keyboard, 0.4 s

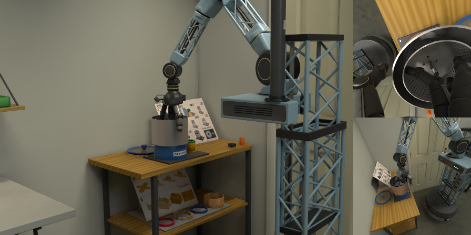R -21 387 2268, 0 100 0, -37 0 93, 42, tips 0 -73 176, 30 108 170, 0 -8 165, -30 108 170. Camera 569, 0 15 99, 100 2 0

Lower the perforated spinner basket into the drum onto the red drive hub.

> f4 w1 x15
